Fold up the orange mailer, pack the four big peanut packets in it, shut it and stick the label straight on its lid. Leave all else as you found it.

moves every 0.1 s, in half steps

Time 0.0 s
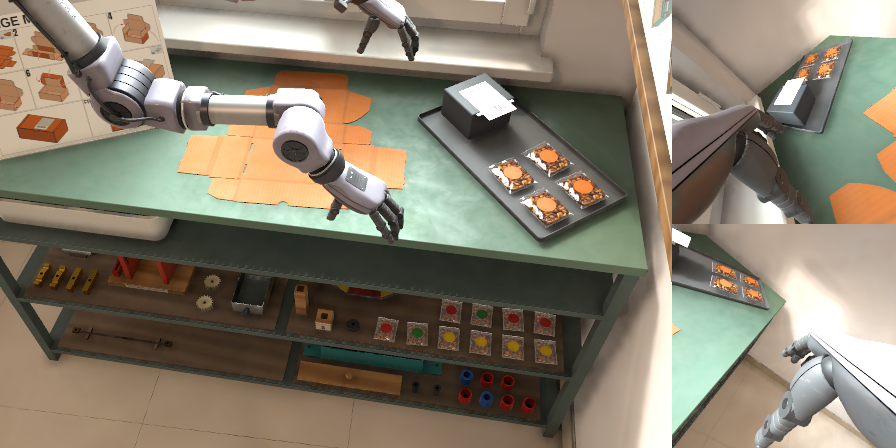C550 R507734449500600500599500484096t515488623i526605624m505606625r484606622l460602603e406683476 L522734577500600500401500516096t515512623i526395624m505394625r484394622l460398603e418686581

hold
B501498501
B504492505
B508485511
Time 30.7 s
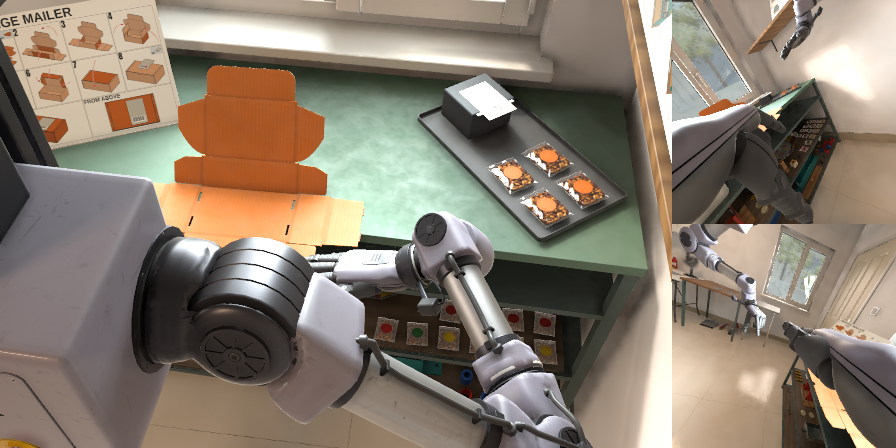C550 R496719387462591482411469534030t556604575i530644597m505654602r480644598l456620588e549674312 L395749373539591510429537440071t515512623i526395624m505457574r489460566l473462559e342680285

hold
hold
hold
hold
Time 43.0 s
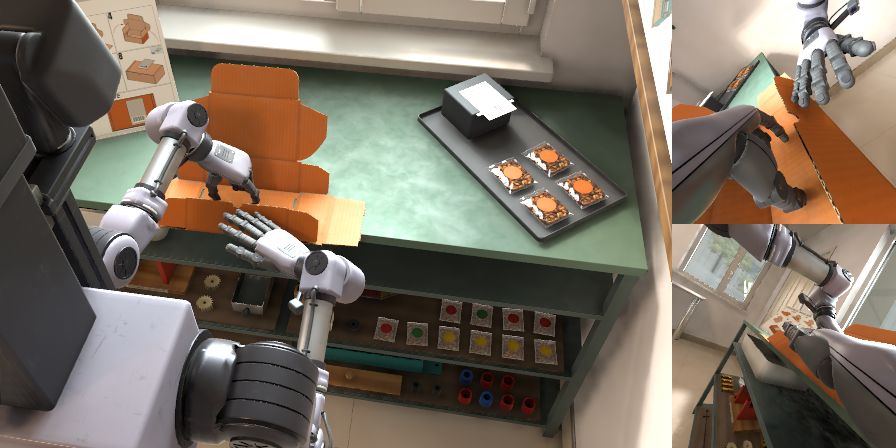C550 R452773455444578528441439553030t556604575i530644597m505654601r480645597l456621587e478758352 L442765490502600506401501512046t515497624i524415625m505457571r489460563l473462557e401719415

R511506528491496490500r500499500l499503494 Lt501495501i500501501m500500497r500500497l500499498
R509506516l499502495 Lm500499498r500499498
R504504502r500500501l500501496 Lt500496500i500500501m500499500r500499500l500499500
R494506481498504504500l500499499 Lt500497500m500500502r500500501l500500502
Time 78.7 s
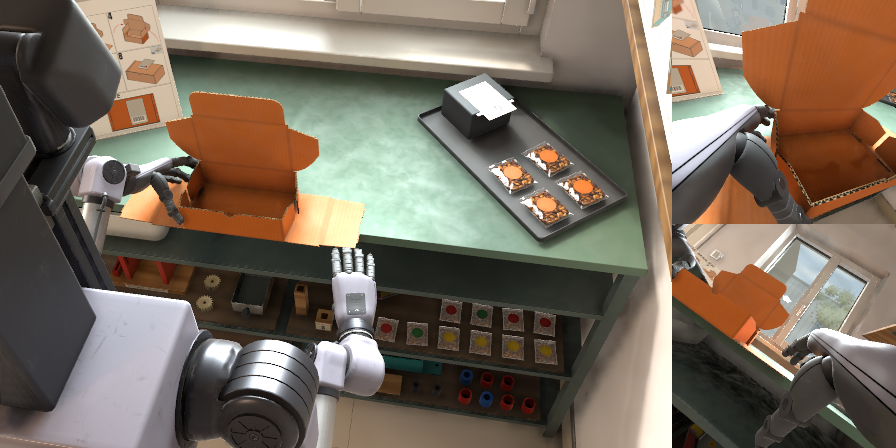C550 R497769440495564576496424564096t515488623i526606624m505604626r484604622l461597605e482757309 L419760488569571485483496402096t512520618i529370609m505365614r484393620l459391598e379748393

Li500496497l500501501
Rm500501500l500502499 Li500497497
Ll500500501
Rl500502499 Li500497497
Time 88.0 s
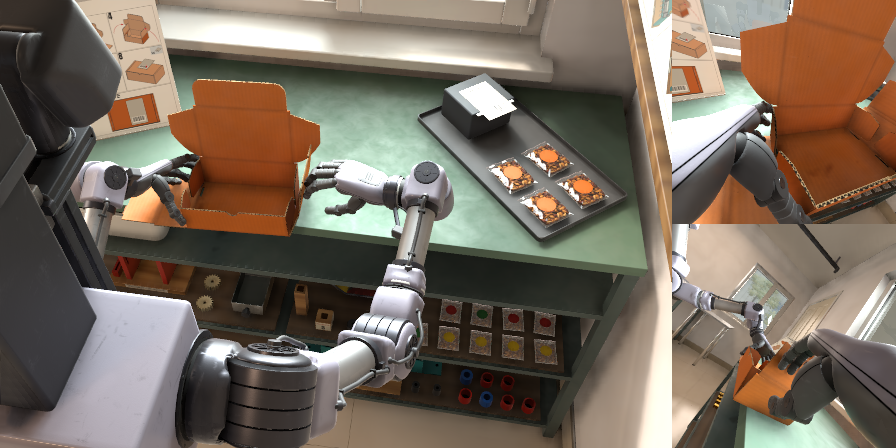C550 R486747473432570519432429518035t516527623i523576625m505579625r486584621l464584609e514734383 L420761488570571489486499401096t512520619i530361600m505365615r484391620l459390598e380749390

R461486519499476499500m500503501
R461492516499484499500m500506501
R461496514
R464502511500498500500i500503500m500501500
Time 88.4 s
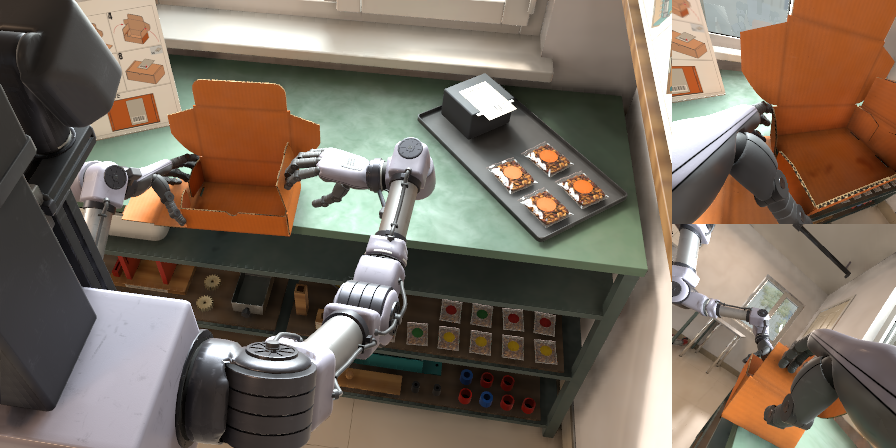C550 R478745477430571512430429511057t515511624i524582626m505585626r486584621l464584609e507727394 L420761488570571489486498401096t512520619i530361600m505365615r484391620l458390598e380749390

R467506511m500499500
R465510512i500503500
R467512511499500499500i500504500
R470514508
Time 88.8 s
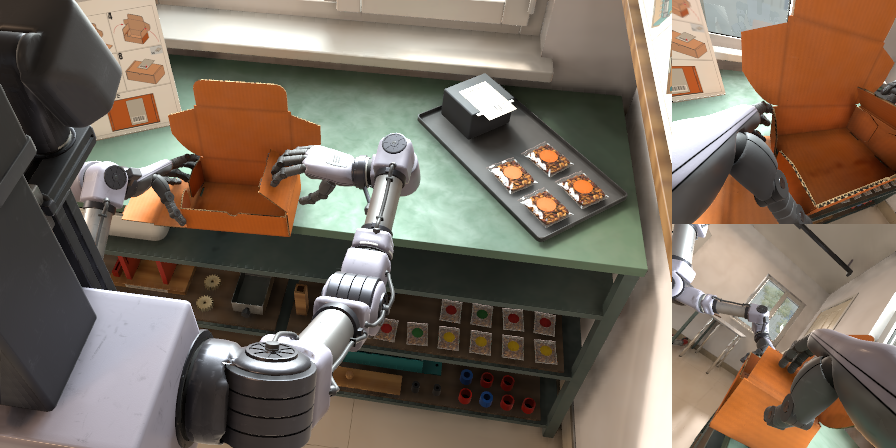C550 R471746480430571511430429511058t515510624i524583625m505584626r486584621l464584609e502726397 L420761488570571489486498401096t512520619i530361600m505365615r484391620l458390598e380749390

R473516508500500497500
R476516506498500486500 Ll500499500
R481512503496502477500i500499500m500501500 Ll500498498
R489508499498502483500i500498500
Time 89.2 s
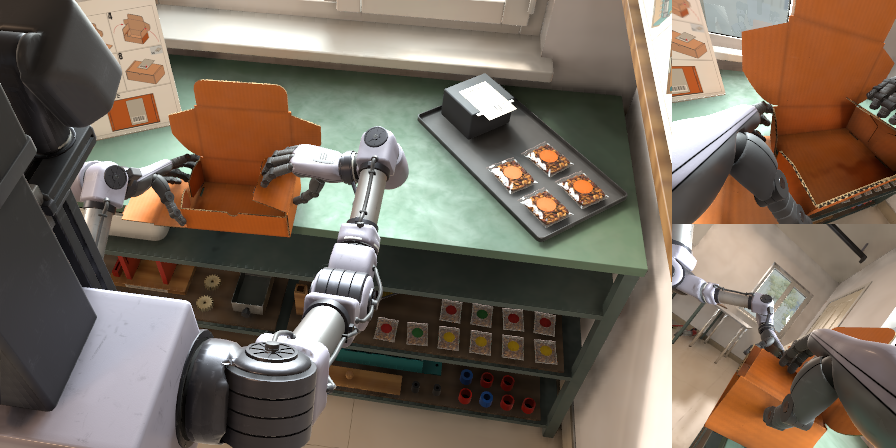C550 R467749482438578510423437512060t516509624i524585625m505583625r486584621l464584609e498725399 L420761488570571489486498401096t512520619i530361600m505365615r484391620l458389597e380749390

R494506497499500493500 Ll500499499
Ll501502502
hold
R497506494499500499500i500498500m500499500r500498500l501497500
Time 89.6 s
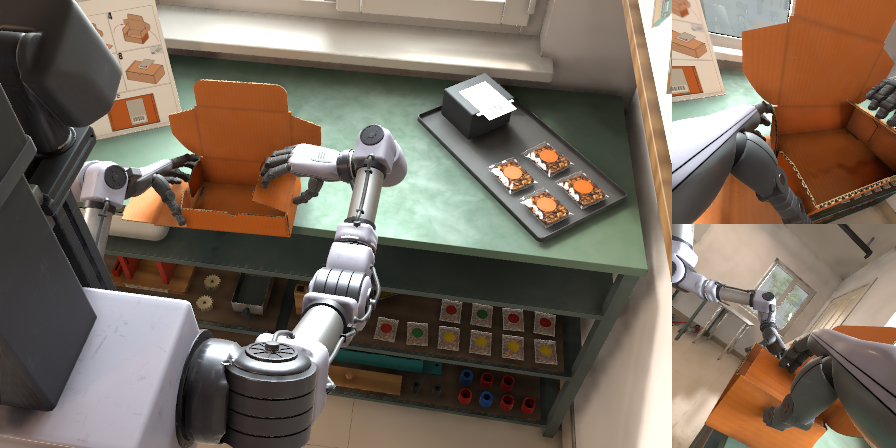C550 R467749482440579510422439512059t516509624i524583625m505583625r486584621l464584609e497725399 L420761488570571489486498401096t512521618i530361600m505365615r484392620l458390597e380749391

R497508494498500491500i500495500m500495500r500495500l501494500
R497514494497500481500t499500500
R496518493497500476500i500495500r500495500l501494500
R497522494496502474500i500495500m500495500r500495500
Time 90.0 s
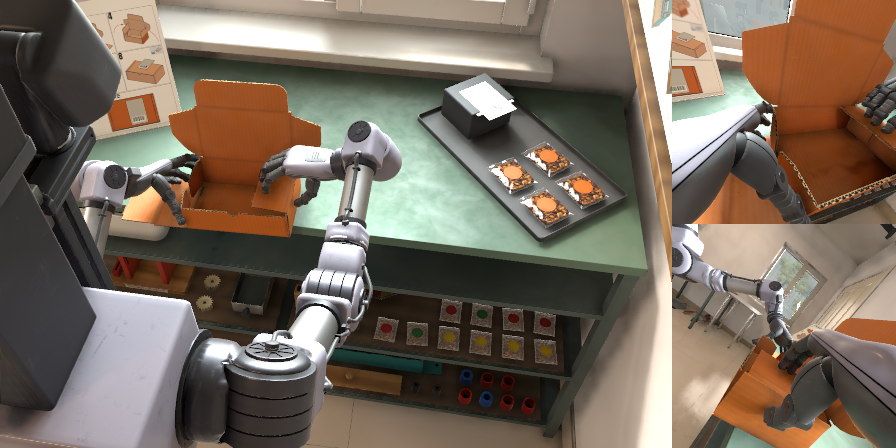C550 R467752482451587509414450514055t515509624i523579626m505581625r486578622l466577609e494726399 L420761488570571488485498401096t512521618i530361601m505365615r484392620l458390598e380749391

R496522496494500473500i500495500m500495500
R496520496496500471500t500501500i500499500m500499500r500497500l500498500
R497520497496500471500t501509500i500497500m500499500r500498500
R499522496494500473500
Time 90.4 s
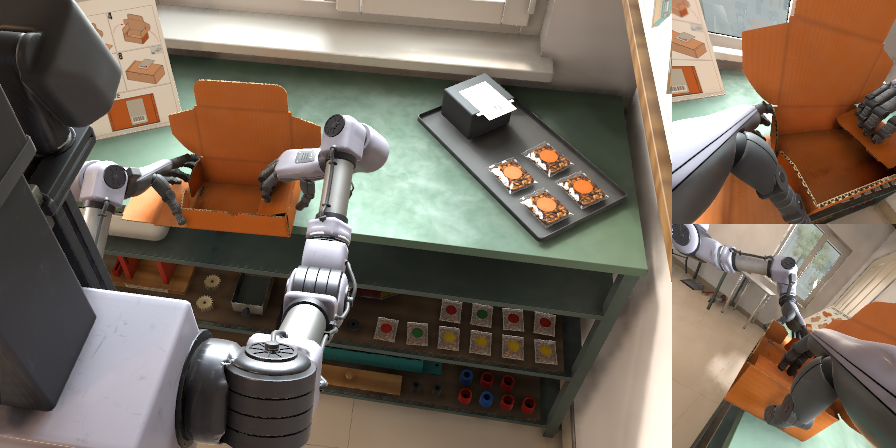C550 R467756482470595505406469516049t515513624i523576625m505579625r487574622l466574609e488726400 L420761488570571488485498401096t512520618i530361601m505365615r484392620l458390598e380749391

R496520496496500477500t500509500i500496500m500498500r500497500l501498500
R497520494498500480500t500506499i500495499m500496499r500495500l501496500
R499514496499500487500t500505499i500494499m500495499r500499500l501495500
Rt500505499r500499500l501496500
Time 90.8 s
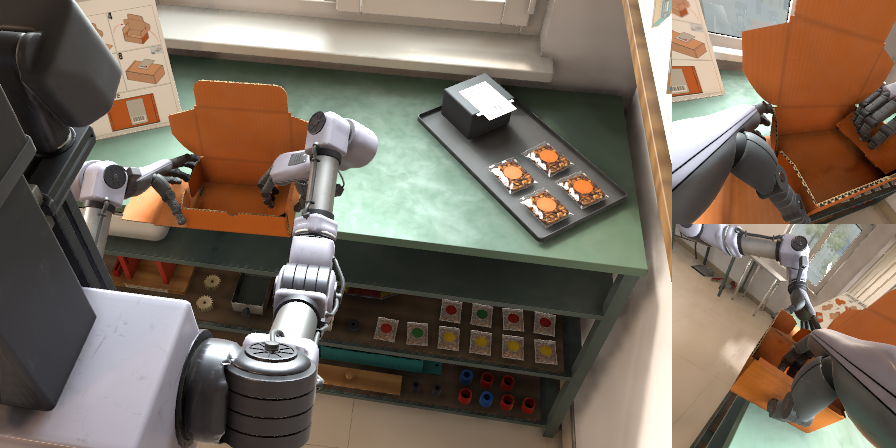C550 R468759482481598504403481516038t515520624i523572625m505574624r487571621l467570609e483725401 L419761488570571488485498401096t512520618i530361601m505365615r484392620l458390598e380749391

Rm500497500
Rt500505500i500496500l500498500
Rt501506500i500495500m500498501
R497504494499500499500t501508499i500495500m500497500r500499500l500498500
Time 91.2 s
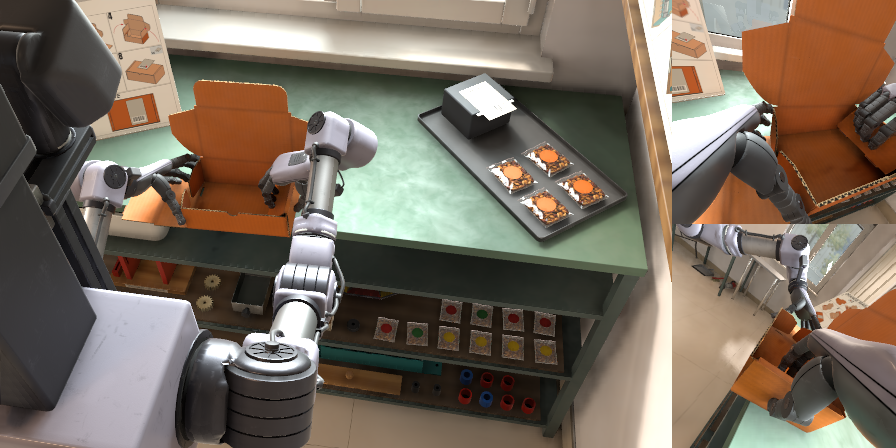C550 R468759482482598504403481516036t515521624i523570625m505572625r487571621l468568609e483725401 L420761488570571488485498401096t512520618i530361601m505365615r484392620l458390598e380749391

R497510494497500494500t501510498i500494499m500496499l500498500
R497516494498500491500t501512498i499493499m500496499r500499500l501497500
R500518494498500489500t501512498i499493499r500499500
R499520493498500486500t501512498i500494499m500497500r500499500
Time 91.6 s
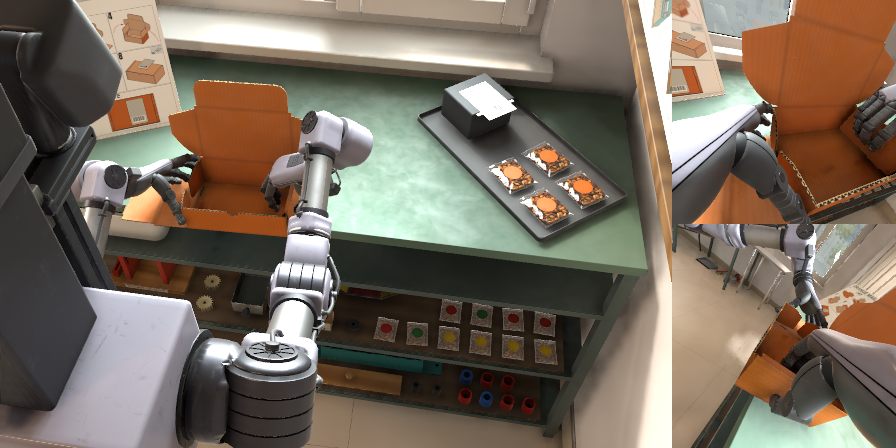C550 R469761481490599502402489517025t515526623i522565625m505568624r487570621l468565609e481725402 L420761488570571489485498401096t512520618i530361601m505365615r484392620l458390598e380749391

R497520494498498486500t501512498i500494499m500497500r500498500l500498500
R497518494498498489500t501512498i500494499m500496500
R497516494496500490500t501513497i500494499r500498500l501497500
R499514493498500491500t501514496i499493498m500496499r500498500
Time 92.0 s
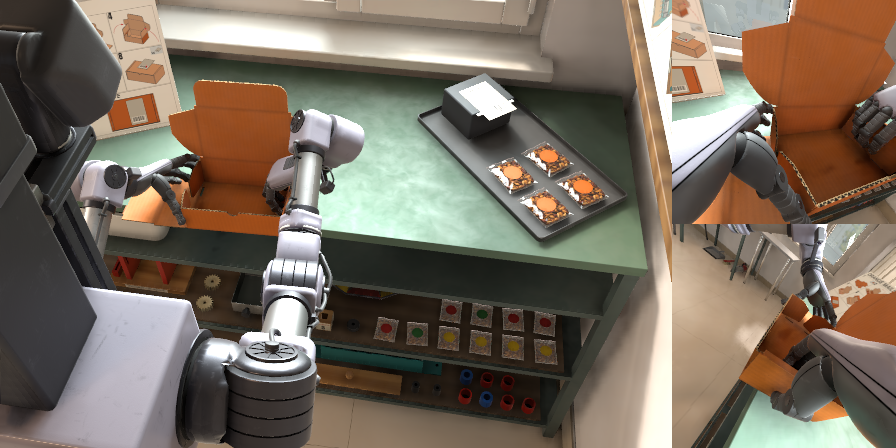C550 R469762481499600500401499516019t515530623i522563624m505565624r487568621l469563609e478724403 L420761488570571488485498401096t512520618i530361601m505365615r484392620l458390598e380749391

R502514493t501515496i499491498m500496499l501497500
Rt501516496i499490498r500498500
R505512493499500499500t502516495i499490497m500496499r500498500l500499500
R505510493t502517495i499490497m500496499r500498499l500499500 Ll500501501
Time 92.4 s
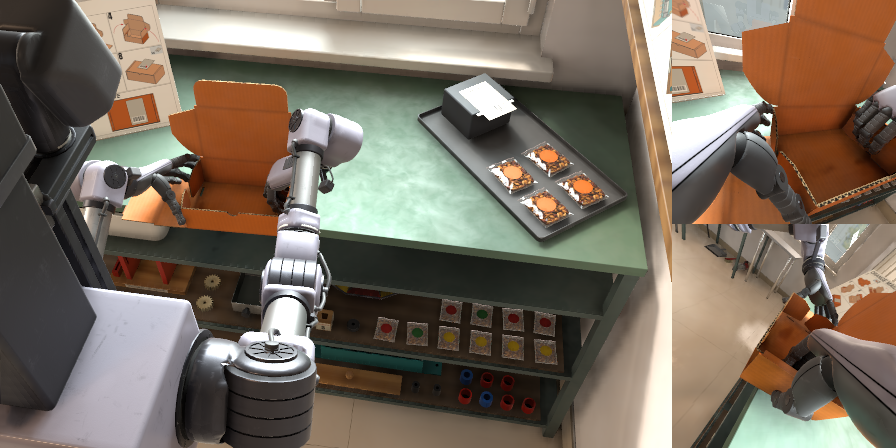C550 R470762481500600500401500516017t515531623i522562625m505564624r488566621l469561609e478723403 L419761488570571488485498401096t512520618i530361601m505365615r484392620l459390598e380749391

R506508492t502518494i499489496m500495498r500497499
R506504492
R505502493t502520493i499486496m500493498l500498499 Ll500499499
R505498493
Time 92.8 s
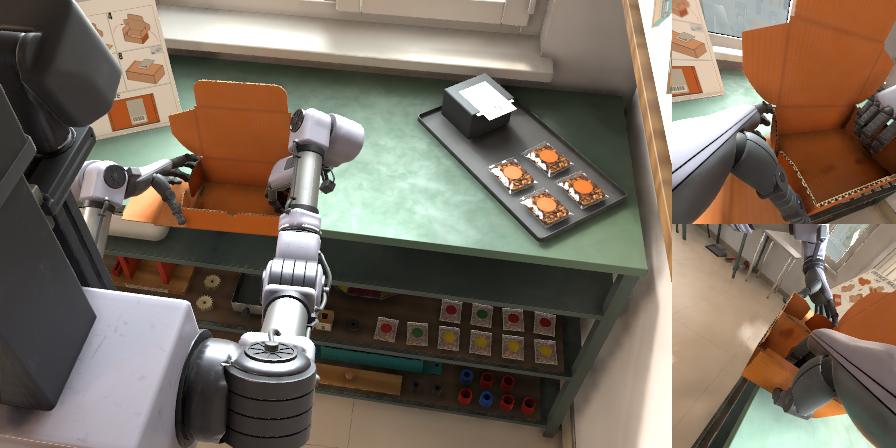C550 R471762481500600500401500516011t515535622i522560624m505562624r488563620l469561609e478724403 L419761488570571488485498401096t512520618i530361601m505365615r484392620l459390598e380749391

Rt502520493i499486496m500493498r500499500l500497499
R500498494t502520492i499486495m500493498r500499500l499499500
Rt503519492i499486495l499501500
Rt503521492i499486495m500494499r500498500l499500500
Rt504523490i499485494m500494498 Lt500506498i500502503l499498498
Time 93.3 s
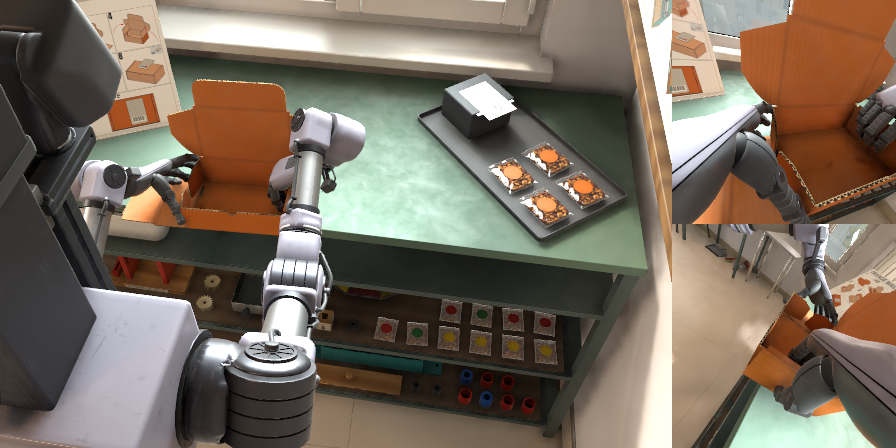C550 R471762481500600500401500516004t515538622i521556624m505558624r488562620l469560609e479724403 L419760488570571488485498401096t512520618i530361601m505365615r484392620l459391598e379749391

Rt504525489i499484493m500493497l500501500 Lt500504499
Rt504526488i499482493m500492497r500498500
Rt504527488m500491497 Lt500501500
Rt504528486i498481492m500491496r500498500
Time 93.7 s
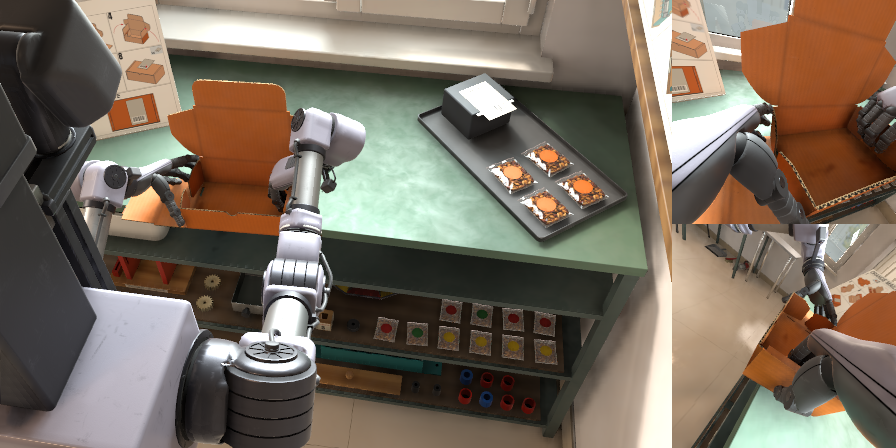C550 R471762481500600500401500516004t515538622i521556625m505557624r488560620l469561609e479724403 L420760488570571489486498401096t511524618i530361601m505365615r484392620l459391598e380749391

Rt505530486m500490496r500498500
hold
hold
Ri498481491m500490495r500497499
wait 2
Lt501490505i500501502
Lt502486506i500503503
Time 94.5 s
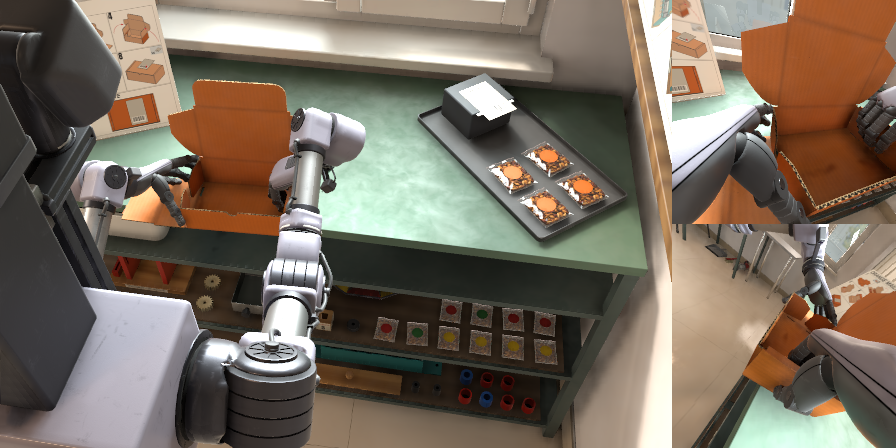C550 R471762481500600500401500516004t515538623i521556625m505557625r488558621l469561609e479724403 L420761488570571489486498401096t512521619i530360601m505365615r484392620l459391598e380749391

Lt502488505i500503503
Lt502485506
hold
Rm500489494 Lt502488504
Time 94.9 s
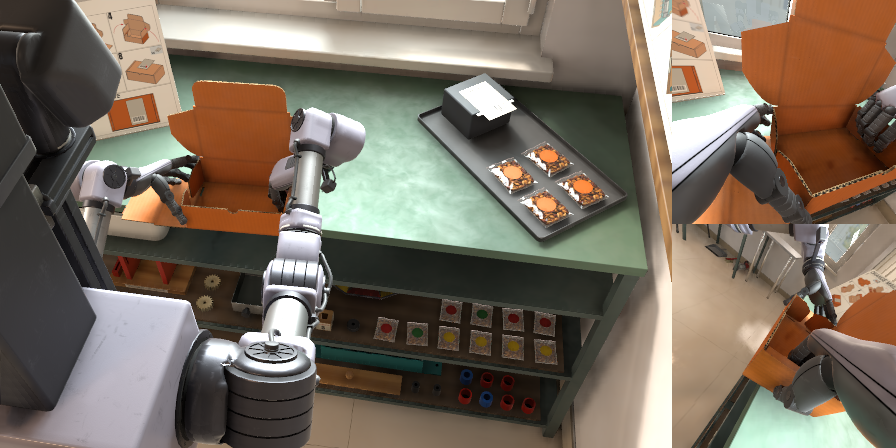C550 R471762481500600500401500516004t515538623i521555625m505557624r488558621l469561609e479724403 L419760488570570488485498401096t512515622i530361602m505365615r484391620l459390598e379749391

hold
R499502496
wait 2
Ll500499499
Ll499496497
hold
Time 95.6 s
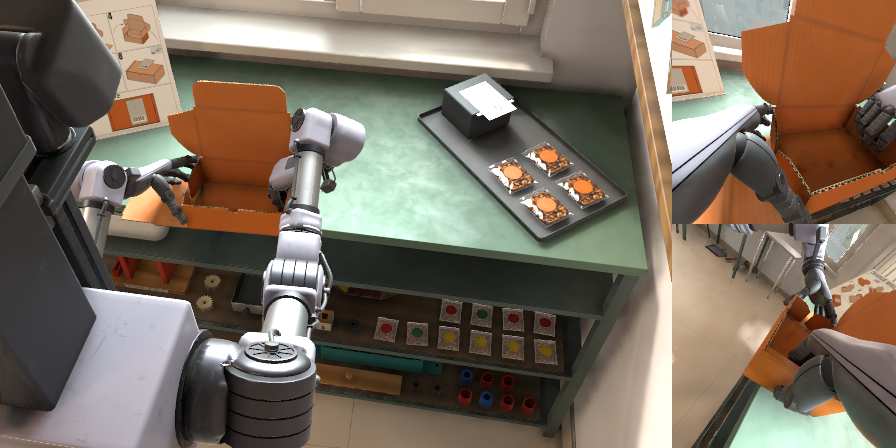C550 R471762481500600500401500516003t515538623i521555625m505556624r488558621l469561609e479724403 L419760488570570488485498401096t512515621i530361601m505365615r484391620l458389597e379749391

Ll499496496
hold
Ll500502502
Rt505529486i499482492m500488493 Li499506506l500502502
hold
